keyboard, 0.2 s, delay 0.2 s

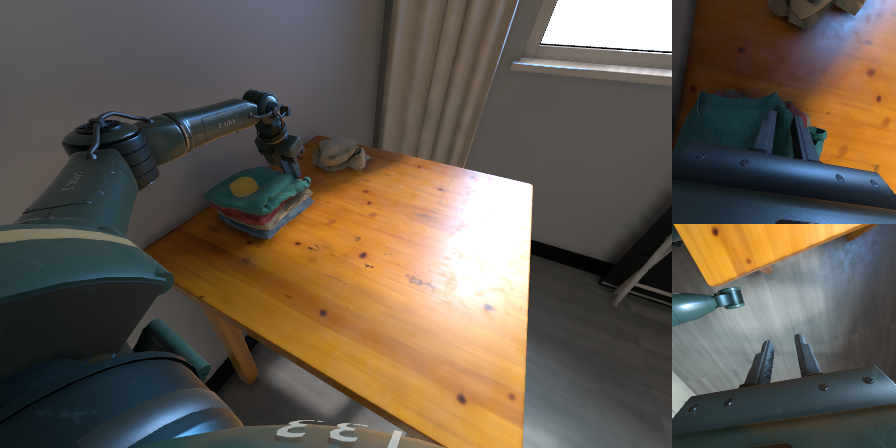R 400 305 116, 0 100 0, 58 0 82, 30. L -121 384 680, 19 93 32, 87 -1 -49, 22. Base. Head 35 40. Camera 1220, 0 64 77, 100 0 0

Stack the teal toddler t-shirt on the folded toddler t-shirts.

L> d2 s1 x12
